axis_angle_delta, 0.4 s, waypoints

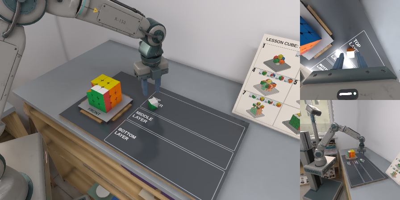R 581 168 863, 1 0 -100, 100 3 1, 39. Camera 325 -404 1351, 31 70 -65, 92 -40 1

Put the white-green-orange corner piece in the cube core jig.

position: 0.1 0.4 -4.1; rotation: -0.55 -0.10 -0.83 0.9
